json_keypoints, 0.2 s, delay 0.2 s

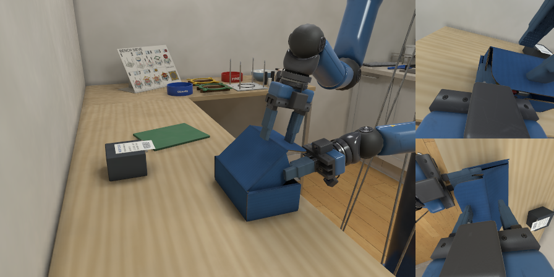R 540 -7 169, 24 -3 -97, 97 -8 24, 60. L 552 56 102, 98 -7 -19, -6 -100 3, 2. Base. Camera 972 581 432, -36 -86 -35, -92 39 -1
{"right": {"points": [510.8, -4.2, 284.9, 501.2, -4.3, 158.8, 578.6, -10.7, 178.3]}, "left": {"points": [434.8, 64.5, 125.3, 551.5, 45.4, 102.3, 552.9, 67.1, 101.6]}, "base": [0.0, 0.0, 0.000]}

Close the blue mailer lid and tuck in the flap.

{"right": {"points": [515.8, -3.7, 279.4, 502.5, -2.8, 153.6, 580.4, -9.3, 170.7]}, "left": {"points": [434.7, 64.0, 125.6, 551.6, 45.6, 103.1, 552.9, 65.8, 102.4]}, "base": [0.1, -0.1, 0.000]}
